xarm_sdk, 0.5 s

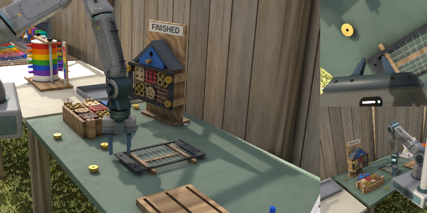R 478 -88 29, 1 -1 -100, 95 -31 1, 47. Base. Camera 119 -1332 597, 36 88 -30, 93 -37 3
arm.set_servo_cartesian([478.4, -88.0, 28.8, 179.6, 0.2, 71.9])
arm.set_gripper_position(367)
base.move(0.0, 0.0, 0.0)

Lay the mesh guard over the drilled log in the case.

arm.set_servo_cartesian([478.5, -87.2, 27.7, 179.7, 0.5, 71.8])
arm.set_gripper_position(206)
base.move(0.3, 0.0, 0.0)
